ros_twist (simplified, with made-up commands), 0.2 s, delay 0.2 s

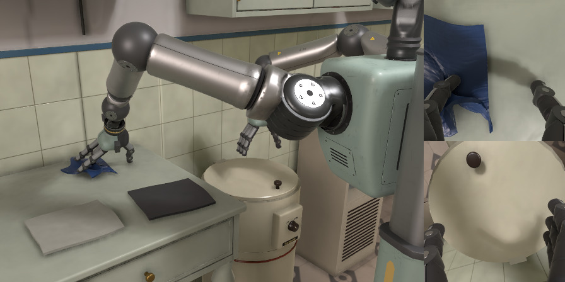R 623 19 851, 0 0 -100, 0 100 0, 126, tips 0 -75 145, 23 74 147, 0 74 147, -23 74 147. L 630 546 872, 48 4 -88, 8 -100 -1, 93, tips 0 58 148, 23 -102 130, 0 -53 150, -23 -102 129. Camera -635 701 1393, 87 -34 -34, -36 -93 0

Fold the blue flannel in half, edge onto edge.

right_twist: {linear: {x: 0.000, y: 0.004, z: 0.000}, angular: {x: 0.00, y: 0.00, z: 0.00}}
right_gripper: {position: 0.126}
right_thumb: {thumb_x: 0.000, thumb_y: 0.000, thumb_z: 0.000}
right_index: {index_x: 0.000, index_y: 0.000, index_z: 0.000}
right_middle: {middle_x: 0.000, middle_y: 0.000, middle_z: 0.000}
right_ring: {ring_x: 0.000, ring_y: 0.000, ring_z: 0.000}
left_twist: {linear: {x: -0.002, y: 0.004, z: 0.000}, angular: {x: 0.00, y: 0.00, z: 0.00}}
left_gripper: {position: 0.126}
left_thumb: {thumb_x: 0.000, thumb_y: 0.000, thumb_z: 0.000}
left_index: {index_x: 0.000, index_y: -0.010, index_z: -0.007}
left_middle: {middle_x: 0.000, middle_y: -0.007, middle_z: -0.006}
left_ring: {ring_x: 0.000, ring_y: 0.000, ring_z: 0.000}
